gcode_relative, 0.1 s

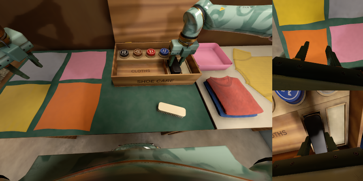R 571 -233 842, -1 0 -100, -2 -100 0, 41. L 460 377 941, 7 21 -98, 94 -35 -1, 50. Base. Head -3 60. Camera 207 -3 1196, 50 -2 -87, -5 -100 0

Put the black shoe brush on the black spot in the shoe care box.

T1 G91 G1 X0.0 Y-0.4 Z-2.4 A0.0 B0.0 C0.0 S31.5
